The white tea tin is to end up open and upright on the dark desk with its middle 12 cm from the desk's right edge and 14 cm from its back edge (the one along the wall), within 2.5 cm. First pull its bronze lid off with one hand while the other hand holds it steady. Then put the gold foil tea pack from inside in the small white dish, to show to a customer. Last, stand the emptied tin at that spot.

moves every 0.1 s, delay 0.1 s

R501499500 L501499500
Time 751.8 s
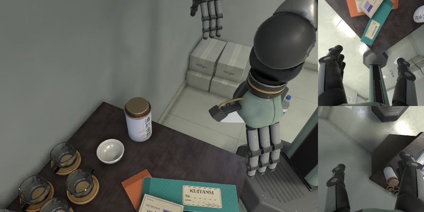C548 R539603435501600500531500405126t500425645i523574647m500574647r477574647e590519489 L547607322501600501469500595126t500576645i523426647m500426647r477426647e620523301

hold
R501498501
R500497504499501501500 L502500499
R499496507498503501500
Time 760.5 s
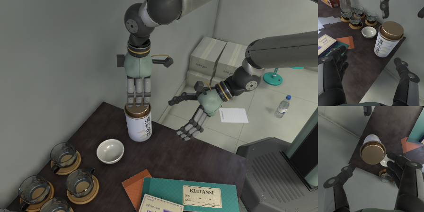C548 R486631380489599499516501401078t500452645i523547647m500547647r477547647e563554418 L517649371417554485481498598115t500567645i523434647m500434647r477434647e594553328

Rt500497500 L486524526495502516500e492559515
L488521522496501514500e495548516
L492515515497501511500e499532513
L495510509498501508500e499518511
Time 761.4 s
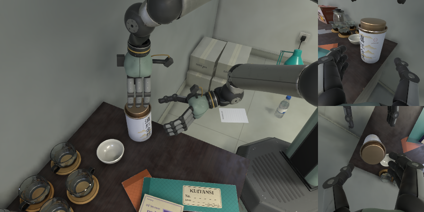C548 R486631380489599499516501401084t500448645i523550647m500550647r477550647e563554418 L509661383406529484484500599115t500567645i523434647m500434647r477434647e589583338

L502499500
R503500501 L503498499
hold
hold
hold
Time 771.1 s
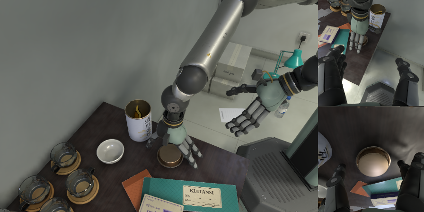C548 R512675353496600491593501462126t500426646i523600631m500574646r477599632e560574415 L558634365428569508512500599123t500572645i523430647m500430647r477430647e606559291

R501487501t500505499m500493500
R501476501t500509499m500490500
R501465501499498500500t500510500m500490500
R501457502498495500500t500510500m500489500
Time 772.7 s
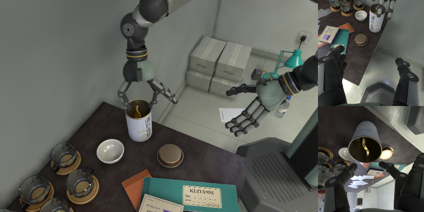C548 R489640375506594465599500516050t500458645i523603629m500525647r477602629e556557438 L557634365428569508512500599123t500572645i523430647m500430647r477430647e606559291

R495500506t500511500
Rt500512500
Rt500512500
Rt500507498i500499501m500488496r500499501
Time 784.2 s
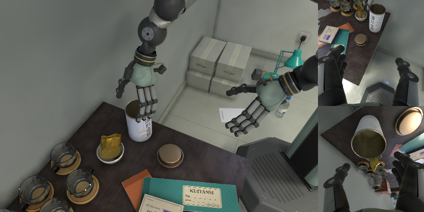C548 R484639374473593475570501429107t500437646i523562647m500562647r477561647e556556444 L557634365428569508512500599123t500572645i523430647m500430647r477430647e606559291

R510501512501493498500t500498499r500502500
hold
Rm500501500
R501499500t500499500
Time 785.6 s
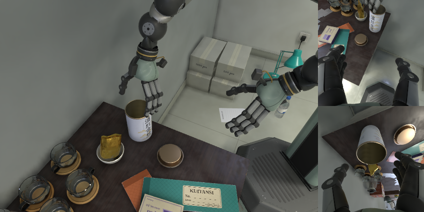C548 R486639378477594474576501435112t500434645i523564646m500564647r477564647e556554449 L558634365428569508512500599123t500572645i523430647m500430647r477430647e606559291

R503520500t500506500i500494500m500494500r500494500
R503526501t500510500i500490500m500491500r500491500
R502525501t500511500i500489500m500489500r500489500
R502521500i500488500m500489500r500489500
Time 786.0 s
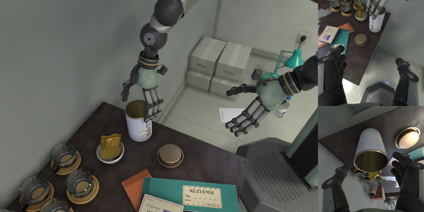C548 R487648378478594474576501435099t500441645i523556646m500558647r477557647e555558449 L558634365428569508512500599123t500572645i523430647m500430647r477430647e606559291

R502516500t500506500i500488500m500488500r500488500
R502508500t500505500i500488500m500488500r500488500
R502502500t500506500i500489500m500488500r500488500
Rt500502500i500495500m500500501r500495500
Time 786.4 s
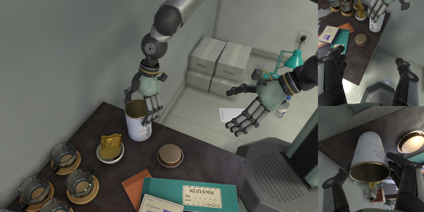C548 R487654378477594474576501435081t500447645i523543646m500546647r477544647e554563449 L558634365428569508512500599123t500572645i523430647m500430647r477430647e606559291

Rt500496500i500500501m500501500r500495500
R501496500t500511500i500495500m500494500r500496500
R501493500t500524499i500488499m500486499r500490499
R501489500t500536495i500483497m500482498r500486498
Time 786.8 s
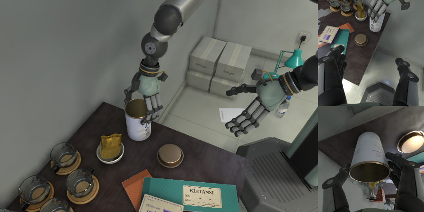C548 R487653378477594474576500435081t500447645i523541647m500545647r477540647e554563449 L557634365428569508512500599123t500572645i523430647m500430647r477430647e606559291

R502485500t500532496m500482498r500484498
R502481500t500533495i500480497m500478497r500481497
R501479500
R501481500
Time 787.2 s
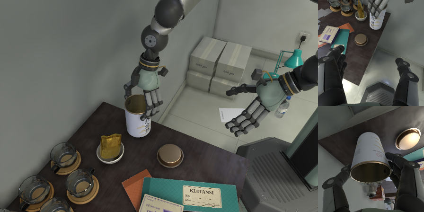C548 R487647378477594474576501435078t500450645i523541647m500545647r477540647e555560450 L558634365428569508512500599123t500572645i523430647m500430647r477430647e606559291

R502485500
R501490500
hold
hold
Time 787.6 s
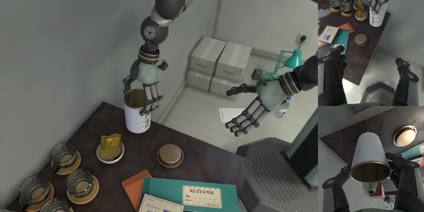C548 R487642378477594474576501435078t500450645i523541647m500545647r477540647e555556450 L558634365428569508512500599123t500572645i523430647m500430647r477430647e606559291

hold
hold
R492499501500498500500
R480499502500497499500
R470499502500497499500
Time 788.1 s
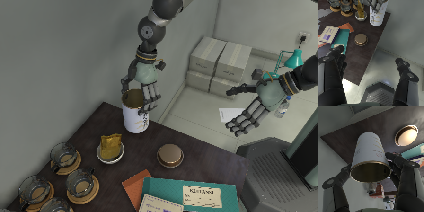C548 R484642378478594474577500437078t500450645i523541647m500545647r477540647e555557449 L558634365428569508512500599123t500572645i523430647m500430647r477430647e606559291

R465500503499497499500
R468502503499497499500e502526452
R475504502499498500500e505531454
R486508500499498501500e504529469
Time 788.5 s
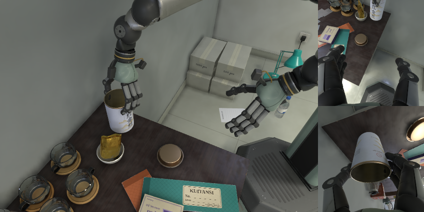C548 R470643379482594472580497440078t500450645i523541647m500545647r477540647e555564433 L557634365429569508512500599123t500572645i523430647m500430647r477430647e606559291

R496514500500499501500e502522485
R500518502
R502518501
R502513499
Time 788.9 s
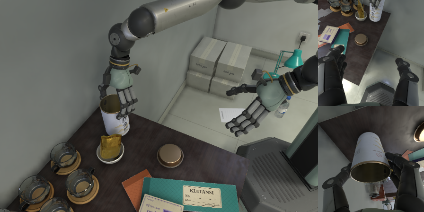C548 R467649379482594471581497441078t500450645i523541647m500545647r477540647e556573425 L558634365428569508512500599123t500572645i523430647m500430647r477430647e606559291

R502509497
R502505496
R503505497
hold
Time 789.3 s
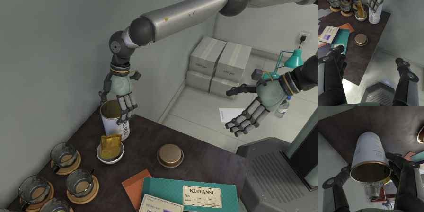C548 R467654377482594471581497441078t500450645i523541647m500545647r477540647e557577423 L558634365428569508512500599123t500572645i523430647m500430647r477430647e606559291

R503502500
hold
hold
R503501501t500525498i500485498m500483499r500486498
Rt500509500i500495500m500494500r500495500
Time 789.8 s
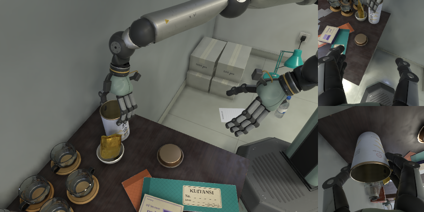C548 R467654377482594471581497441078t500450645i523540647m500545647r477540647e557578422 L558634365428569508512500599123t500572645i523430647m500430647r477430647e606559291

Rt500499500i500501500m500501500r500501500
hold
Ri500501500m500501500r500501500
R503500501t500500501i500501500m500501500r500501500
Rt500498500i500503500m500503500r500503500
R503498501t500495500i500509500m500507500r500509500
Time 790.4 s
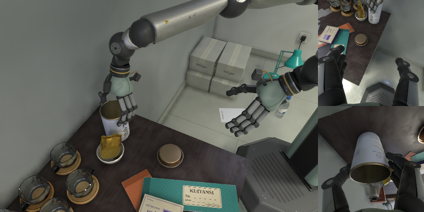C548 R467654377482594471581497441082t500447644i523542647m500547647r477542647e557578422 L557634365428569508512500599123t500572645i523430647m500430647r477430647e606559291

Rt500491500i500513500m500509500r500514500
R503496501t500490500i500514500m500511500r500515500
R503490501t500490501i500513500m500511500r500513500
R503482501t500495500m500507499
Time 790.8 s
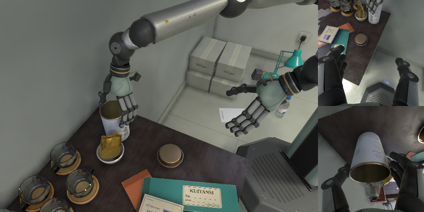C548 R467654377482594471581497441098t500440645i523554647m500556647r477554647e557578422 L558634365428569508512500599123t500572645i523430647m500430647r477430647e606559291

R504471501t500499500m500503500
R507462503
R516457507r500501499
R529458512
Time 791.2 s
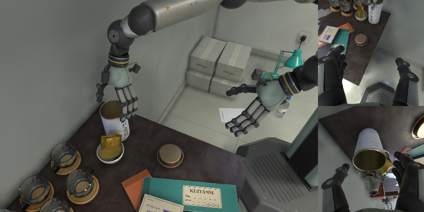C548 R467643377482594471581498441108t500437645i523562647m500562647r477561647e557570424 L557634365428569508512500599123t500572645i523430647m500430647r477430647e606559291

R538461516500500499500
R542464517
R540470515500500499500e505482546
R534475513e505489535
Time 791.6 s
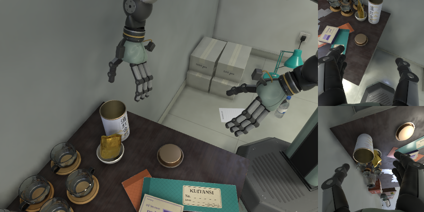C548 R481626383481594471581498441108t500437645i523562647m500562647r477562646e557552448 L558634365428569508512500599123t500572645i523430647m500430647r477430647e606559291

R525483510e505491523
R518488506
R510494503
hold
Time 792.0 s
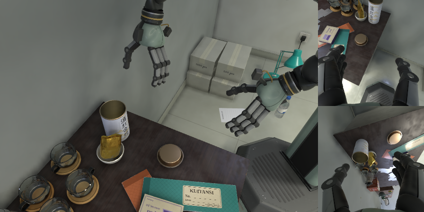C548 R492617388481594471581498441108t500437645i523562647m500562647r477562646e559547461 L558634365428569508512500599123t500572645i523430647m500430647r477430647e606559290

hold
hold
hold
hold
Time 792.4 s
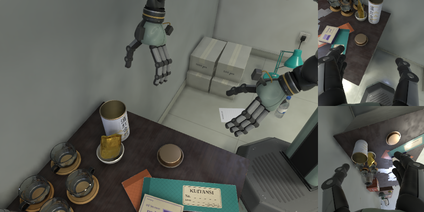C548 R493617388482594471581497441108t500437645i523562647m500562647r477562646e559547462 L557634365429569508512500599123t500572645i523430647m500430647r477430647e606559291

hold
hold
hold
hold
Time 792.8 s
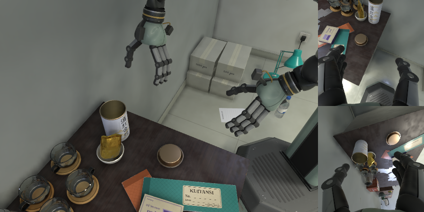C548 R493617388482594471581497441108t500437645i523562647m500562647r477562646e559547462 L558634365428569508512500599123t500572645i523430647m500430647r477430647e606559291

hold
hold
hold
hold
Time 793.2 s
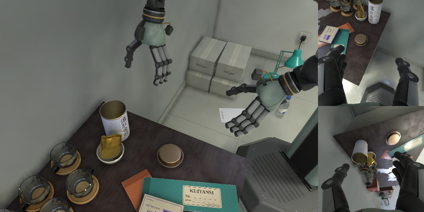C548 R493617388482594471581497441108t500437645i523562647m500562647r477562646e559547462 L558634365428569508512500599123t500572645i523430647m500430647r477430647e606559291

done
